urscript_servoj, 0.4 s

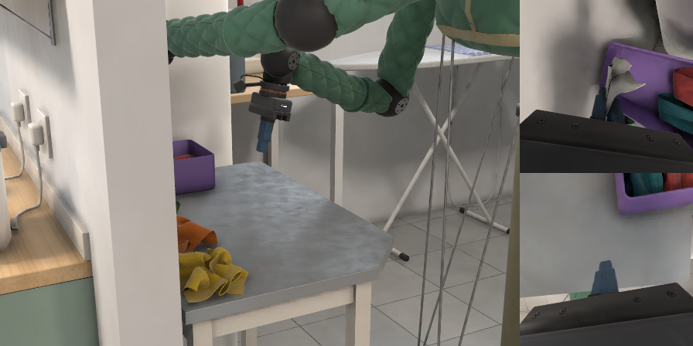R joints 1 24 -23 125 20 -100 19, 563 -184 101, 23 7 -97, 26 -97 0, 0. L joints 68 -2 -90 68 33 -79 -2, 880 -257 179, 56 10 -82, -81 -14 -57, 4. Torso joints 891. Base. Camera 1019 1442 560, -25 -92 -30, -96 27 -2
servoj([0.0107, 0.4251, -0.4014, 2.1758, 0.3419, -1.7385, 0.3249]) # right
rq_move(255) # right
servoj([1.1798, -0.0393, -1.5742, 1.1918, 0.5831, -1.3814, -0.0393]) # left
rq_move(245) # left
set_torso([0.891])
set_base([0.000, 0.000, 0.0000])

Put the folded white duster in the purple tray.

servoj([0.0115, 0.4252, -0.4005, 2.1773, 0.3432, -1.7405, 0.3250]) # right
servoj([1.1476, -0.0636, -1.6020, 1.1048, 0.5623, -1.3066, -0.0410]) # left
rq_move(241) # left
set_torso([0.890])
set_base([0.000, 0.000, 0.0001])
